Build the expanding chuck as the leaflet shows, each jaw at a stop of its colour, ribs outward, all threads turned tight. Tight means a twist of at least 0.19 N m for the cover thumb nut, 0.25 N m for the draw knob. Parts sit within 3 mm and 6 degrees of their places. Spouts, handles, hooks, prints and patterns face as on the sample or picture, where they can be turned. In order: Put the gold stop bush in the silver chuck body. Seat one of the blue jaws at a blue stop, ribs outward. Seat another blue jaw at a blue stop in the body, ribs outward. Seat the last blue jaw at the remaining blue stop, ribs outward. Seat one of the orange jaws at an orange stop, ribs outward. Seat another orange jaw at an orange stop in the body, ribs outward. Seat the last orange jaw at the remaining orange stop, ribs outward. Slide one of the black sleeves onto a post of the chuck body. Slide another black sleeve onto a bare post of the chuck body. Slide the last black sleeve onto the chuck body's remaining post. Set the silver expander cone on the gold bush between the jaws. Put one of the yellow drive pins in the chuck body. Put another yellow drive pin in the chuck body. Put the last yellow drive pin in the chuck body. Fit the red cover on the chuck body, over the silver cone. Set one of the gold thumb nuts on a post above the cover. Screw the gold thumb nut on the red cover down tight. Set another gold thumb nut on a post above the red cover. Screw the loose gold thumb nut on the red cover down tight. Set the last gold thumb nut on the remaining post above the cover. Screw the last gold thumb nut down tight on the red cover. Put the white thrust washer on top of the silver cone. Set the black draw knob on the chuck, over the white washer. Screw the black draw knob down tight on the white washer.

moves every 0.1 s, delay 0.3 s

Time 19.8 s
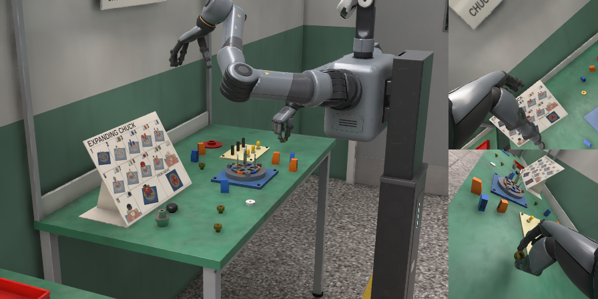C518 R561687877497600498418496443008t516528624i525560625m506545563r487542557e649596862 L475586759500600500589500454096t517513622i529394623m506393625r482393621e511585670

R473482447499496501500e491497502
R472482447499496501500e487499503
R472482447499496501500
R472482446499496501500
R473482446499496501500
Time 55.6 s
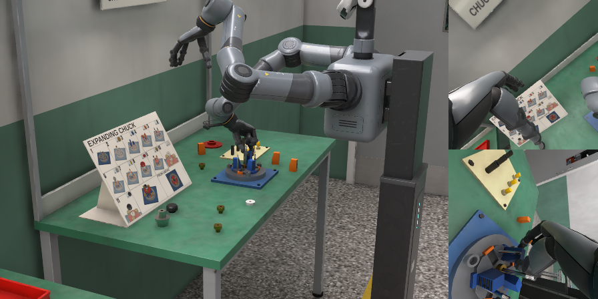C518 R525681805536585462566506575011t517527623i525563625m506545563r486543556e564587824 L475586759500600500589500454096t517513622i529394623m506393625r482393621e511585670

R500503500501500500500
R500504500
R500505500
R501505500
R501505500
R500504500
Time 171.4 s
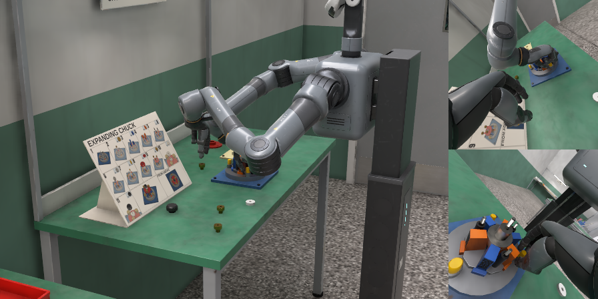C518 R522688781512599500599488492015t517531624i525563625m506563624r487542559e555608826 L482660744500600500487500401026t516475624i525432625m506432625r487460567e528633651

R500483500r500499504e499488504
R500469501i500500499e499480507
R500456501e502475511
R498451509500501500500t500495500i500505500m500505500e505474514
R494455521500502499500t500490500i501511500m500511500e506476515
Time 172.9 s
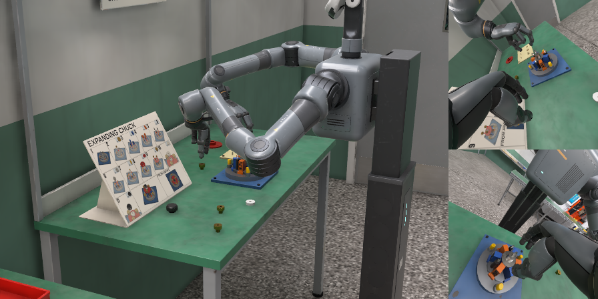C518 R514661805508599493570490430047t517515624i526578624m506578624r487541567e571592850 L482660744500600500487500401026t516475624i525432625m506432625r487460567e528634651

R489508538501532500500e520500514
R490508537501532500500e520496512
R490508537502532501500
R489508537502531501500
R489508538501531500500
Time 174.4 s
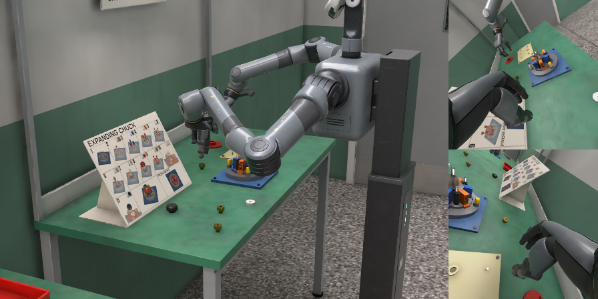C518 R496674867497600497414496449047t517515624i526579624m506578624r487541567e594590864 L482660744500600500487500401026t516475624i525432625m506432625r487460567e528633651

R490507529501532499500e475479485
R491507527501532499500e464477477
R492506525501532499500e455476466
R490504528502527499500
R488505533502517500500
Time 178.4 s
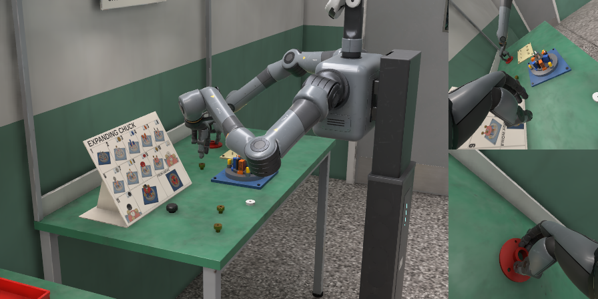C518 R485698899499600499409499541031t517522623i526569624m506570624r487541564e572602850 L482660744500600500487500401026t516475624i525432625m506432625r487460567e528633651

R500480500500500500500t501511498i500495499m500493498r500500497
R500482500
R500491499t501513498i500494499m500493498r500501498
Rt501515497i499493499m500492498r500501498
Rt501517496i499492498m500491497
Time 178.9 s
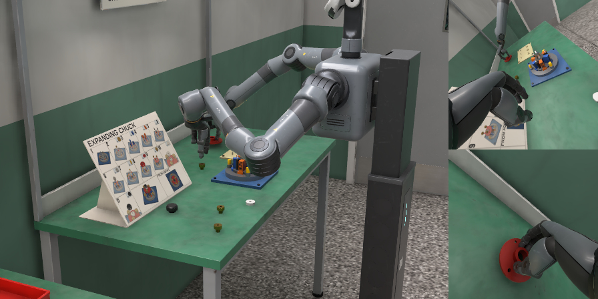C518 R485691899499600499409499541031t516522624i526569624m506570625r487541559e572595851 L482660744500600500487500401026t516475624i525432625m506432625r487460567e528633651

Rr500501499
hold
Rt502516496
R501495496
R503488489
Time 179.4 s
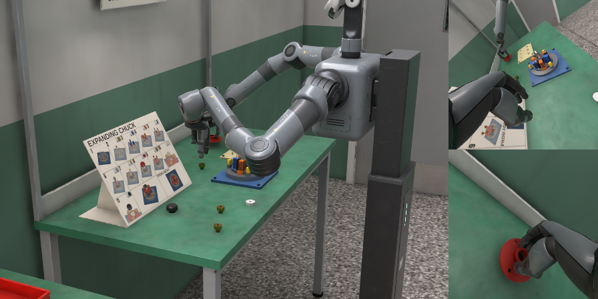C518 R485691899499600499409499541031t516522624i525568625m506569625r487542557e572595851 L482660744500600500487500401026t516475624i525432625m506432625r487460567e528633651

R507483481500495500500
R511484474500486499500e513471506
R513487469500478499500
R512488465499472500500
R512486463499469500500
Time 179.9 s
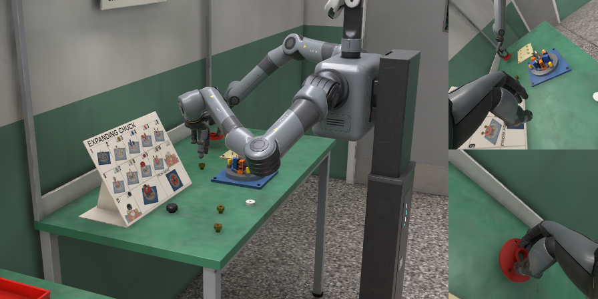C518 R488685892500600500405500532031t516522623i525568624m506569625r486542557e574583851 L482660744500600500487500401026t516475624i525432625m506432625r487460567e528633651

R514483461499467500500
R515482456499467500500
R516482453499467500500e523505510
R516483452499467500500e516502506
R516484453499468500500e511501504
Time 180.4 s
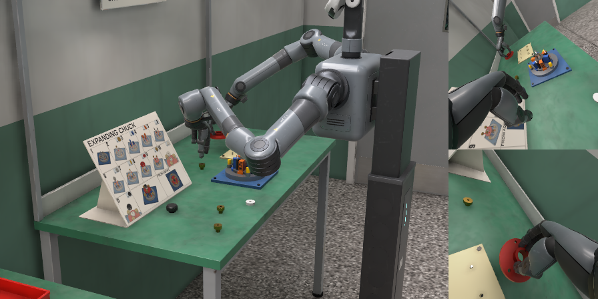C518 R495678871500600500403500477031t516522623i525568624m506569625r486542557e593585863 L482660744500600500487500401026t516475624i525432625m506432625r487460567e528633651

R516484453499468500500e506500502
R517484453499467500500e501499500
R517483452499467499500
R516483452499468499500
R516483452499468499500
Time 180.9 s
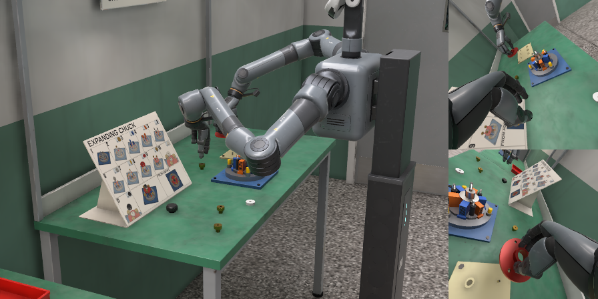C518 R504669846500600500433500426031t516522623i525568624m506569625r486542557e599584865 L482660744500600500487500401026t516475624i525432625m506432625r487460567e528633651

R517484452499467499500
R516484454499467500500e484498494
R515486457499468500500e481496492
R513488461499468499500
R512491465500468499500
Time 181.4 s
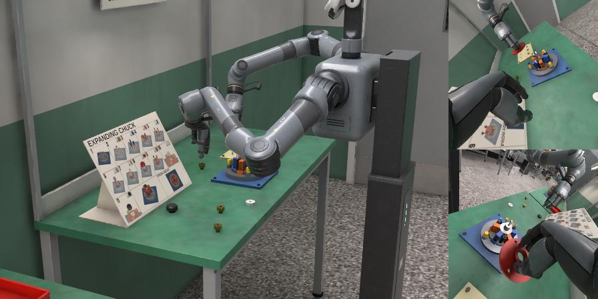C518 R513661821501600500486500401031t516522623i525568624m506569625r486542557e594584863 L482660744500600500487500401026t516475624i525432625m506432625r487460567e528633651

R511495466500473500500
R512500465499482500500e484500491
R510509472499490499500
R505521486
R502527497
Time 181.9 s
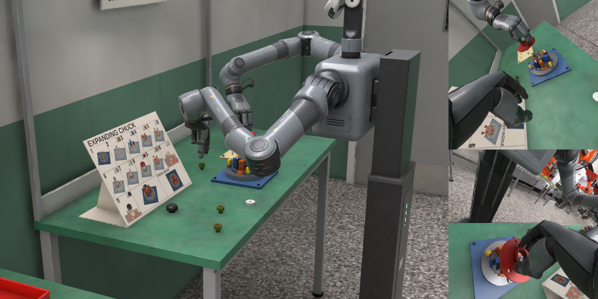C518 R520657801501600500536500407031t516522623i525568624m506569625r486542557e583584858 L482660744500600500487500401026t516475624i525432625m506432625r487460567e528633651

R500524501
R500516501
hold
hold
R500499500t503517496
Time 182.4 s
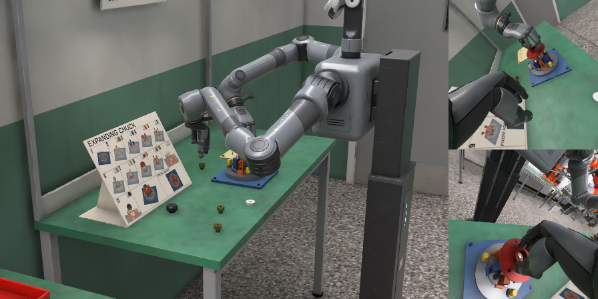C518 R521669797502600500540499408031t516522623i525568624m506569625r486542557e580590856 L482660744500600500487500401026t516475624i525432625m506432625r487460567e528633651

hold
hold
hold
hold
R500503500501500501500
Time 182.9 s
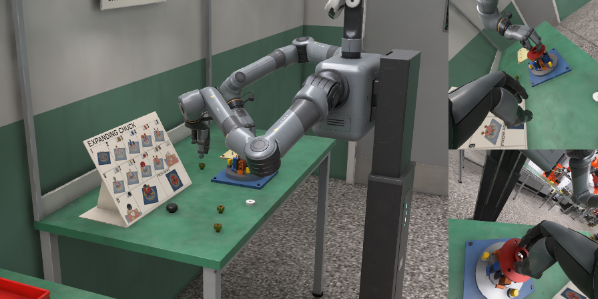C518 R521669797502600500539499408031t517522623i525568624m506569624r486542557e580590856 L482660744500600500487500401026t516475624i525432625m506432625r487460567e528633651

R500507500e499499499
R500507500e497499498
R499505500
R500505500
R501505500
Rt501516497
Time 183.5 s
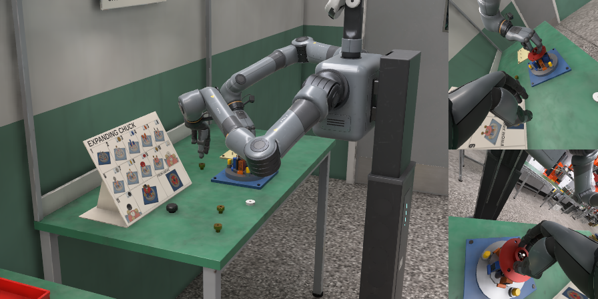C518 R521671797501600501539500408031t517522623i525568624m506569624r486542557e579590856 L482660744500600500487500401026t516475624i525432625m506432625r487460567e528633651

hold
hold
hold
hold
hold
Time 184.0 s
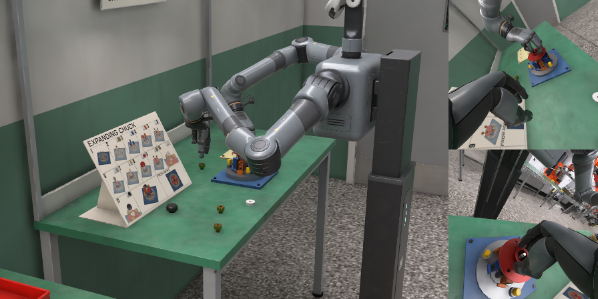C518 R521672797501600500539500408031t517521624i525568624m506568624r486542557e579590856 L482660744500600500487500401026t516475624i525432625m506432625r487460567e528633651

R501502500
R501500500500499500500
R501500499
R501501499
R500501499
R500502500
Rt500517496m500492498
hold
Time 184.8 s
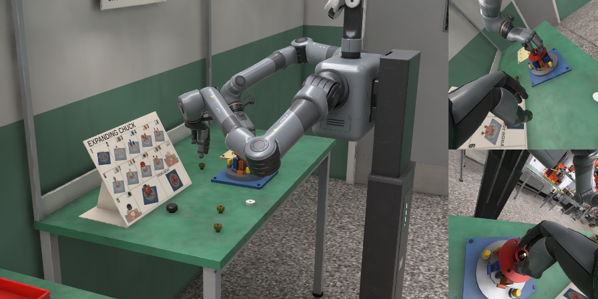C518 R521673797501600500540500408031t517521624i525568624m506569624r486542557e579591856 L482660744500600500487500401026t516475624i525432625m506432625r487460567e528633651

hold
hold
hold
R501504499
R501509499
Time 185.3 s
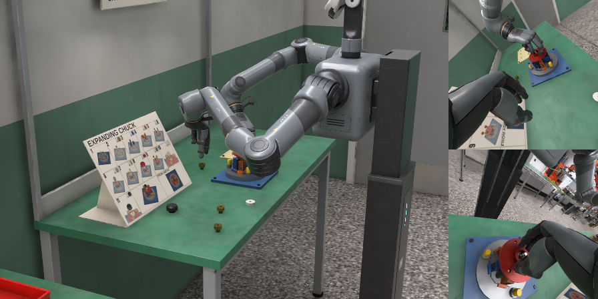C518 R521673797501600500540500408031t516521623i525568624m506569625r486542557e579591856 L482660744500600500487500401026t516475624i525432625m506432625r487460567e528633651

R500509500
R500507500
hold
hold
hold
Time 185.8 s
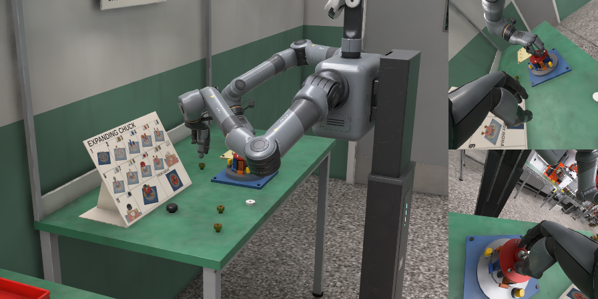C518 R521677797501600500540500408031t516521623i525568624m506569624r486542557e578593856 L482660744500600500487500401026t516475624i525432625m506432625r487460567e528633651

hold
Rt502517497
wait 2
R500502500t501509498i500497499m500496499 L504505492500501500500t500504500i500495500m500496500
Rt499500500i500500501m500499500 L510512482500502500500
Rt500499500i500501500m500501500 L516519470500502500500
R500498500t500498500i500501500m500501500 L521524461500503500500
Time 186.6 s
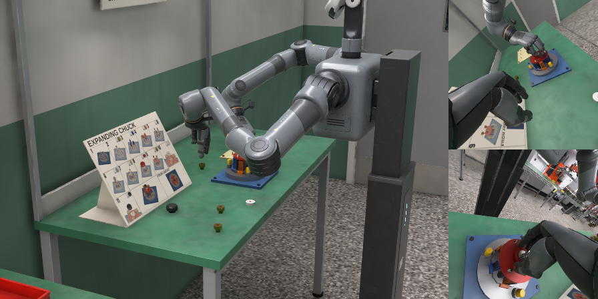C518 R521677797500600500540500408031t516521624i525568624m506569625r486542557e579593856 L483661743500600500486500401028t516475624i526431625m506431625r487460567e529633650

R500490500t500498500i500502500m500502500 L524529456500505500500
R500480501t500498500i500503500m500503500 L524531455500506500500
R499471505i500504500m500504500r500499502e504484502 L522530459
R498466513t501500500i500504500r500499505e507481503 L518527467499502500500
R493472529500505500500r500498506 L510524481
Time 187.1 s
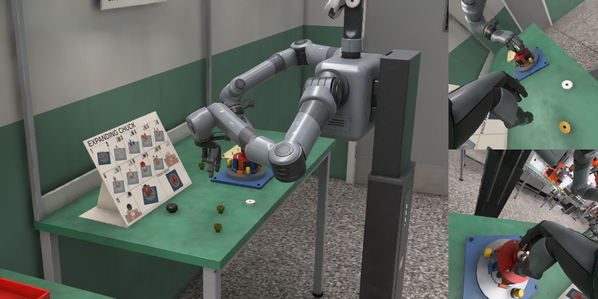C518 R521673797500600500540500408037t516518624i526571625m506572625r486542557e579591856 L494674722500600501479501402035t516479624i526427625m506428625r487460567e549633637

R489484545500511500500r500499506 L503521493
R488492556500515499500r500499505 L500513500
R487493560500516500500e516497508
R487493559500516500500r500500502e513499506
R487494558500516500500e509502504
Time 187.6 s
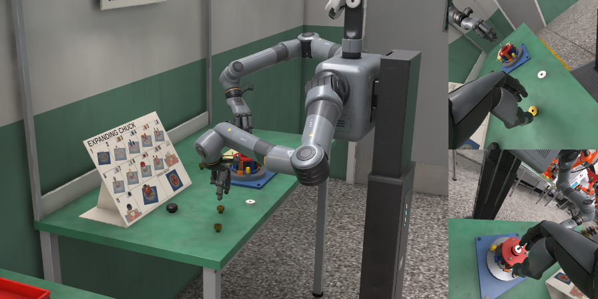C518 R517661815501600500527500404040t517518624i526575625m506575625r487540565e587586860 L499686712500600500478500403035t516479624i526427625m506428625r487460567e559634634

R487496558501517500500e505502502
R487496558501517501500e502501501
R489497552500514501500
R491500543500510500500
R494506527
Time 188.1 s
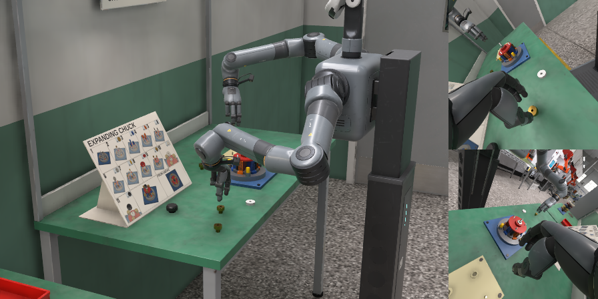C518 R510658847500600500496500400040t517518624i526575625m506575625r487540566e591587862 L499686713500600500478500403035t516479624i526427625m506428625r487460567e558633634

R496508513501501500500
R498506505
hold
hold
hold
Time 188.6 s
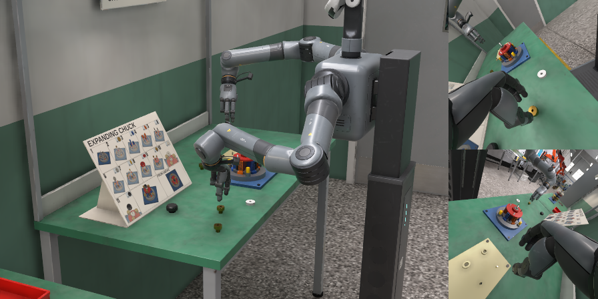C518 R507660861500600500487500401040t517518624i526575625m506575625r487540566e587590861 L498686713500600500478500403035t516479624i526427625m506428625r487460567e558633634

L499509499500499500500
L498517499
L498520499500499500500
L499519499
R500500500 L501515500
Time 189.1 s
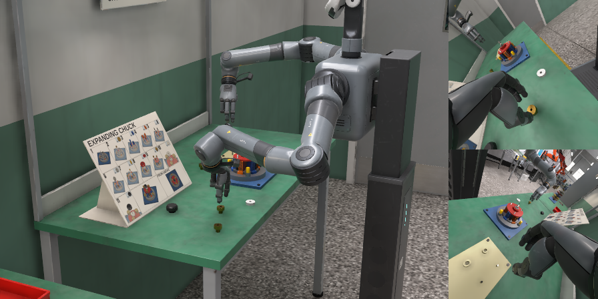C518 R507660861500600500487500401040t517518624i526575625m506575625r487540566e587590861 L498690712500600500479500402035t516479624i526427625m506428625r487460567e559634634

L501511499
L500506500
L500502500
hold
Lt500494500i500504500m500503500
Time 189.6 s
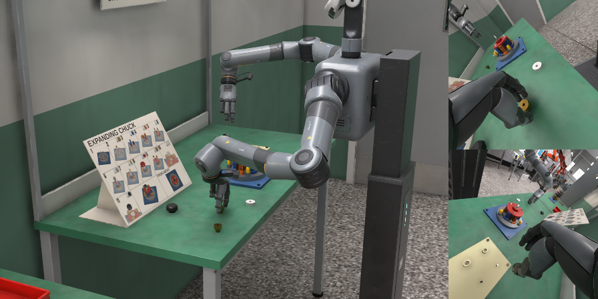C518 R507660861500600500487500401040t517518624i526575625m506575625r487540566e587590861 L498697712500600500479500402035t516479624i526427625m506428625r487460567e559636635

Lt500492500i499506500m500505500
Lm500505500
Lt500494500i499506500m500506500
Lt500494500i499506500m500506500
Lt500499500i499506500m500506500
Lt501494498i500503499m500502499
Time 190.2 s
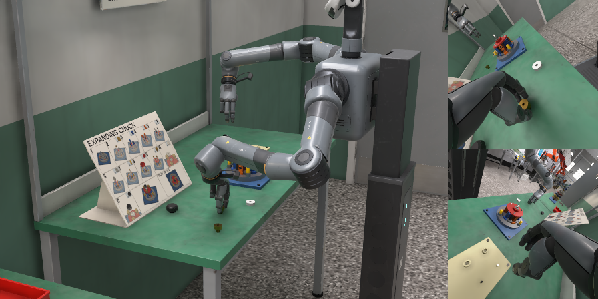C518 R507660861500600500487500401040t517518624i526575625m506575625r487540566e587590861 L498697712500600500479500402022t516471624i525433625m506433625r487460567e559636635

Lt502487496i500505498m500504498r500500498
Lt503479493i499507497m500506496r500500497
Li499509497m500508496
L500498500t502481494i499510497m500509496r500500497
L500494500r500500497
